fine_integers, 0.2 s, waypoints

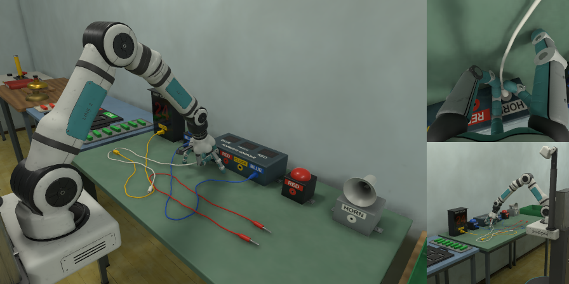R 664 107 23, 34 12 -93, 87 33 36, 4, tips 0 -4 132, 89 -29 145, 13 12 131, -7 5 132, -89 -29 145. Base. Camera -67 -647 582, 65 64 -41, 70 -71 2
66408,10739,2278,16490,23733,4378,361,0,-402,13165,8940,-2885,14496,1269,1153,13135,-673,478,13227,-8925,-2906,14500,0,0,0

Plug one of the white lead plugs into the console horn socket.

66789,10732,2539,16394,23567,4754,88,0,1553,11112,9288,-3034,14300,-135,-202,11631,727,-1073,11325,-9309,-3001,14312,-12,7,0
